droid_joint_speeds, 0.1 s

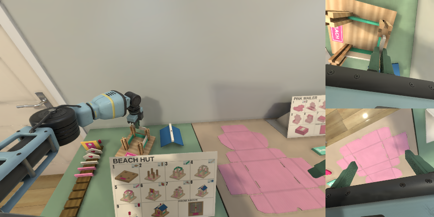R joints 11 80 28 122 92 -112 30, 324 -468 333, 1 -1 -100, 1 100 -1, 110. L joints 99 21 -97 53 89 -77 -70, 626 213 138, 0 1 -100, 98 -21 0, 5. Torso joints 470. Base. Head 5 38. Camera 157 8 661, 79 7 -62, 9 -100 0

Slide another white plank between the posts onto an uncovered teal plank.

[0.00, 0.00, 0.00, 0.00, 0.00, 0.00, 0.00, 0.00, -0.20, -0.12, 0.02, -0.24, -0.07, 0.15, -0.10, 1.00, 0.000, 0.000, 0.000, 0.00, 0.00, 0.00]
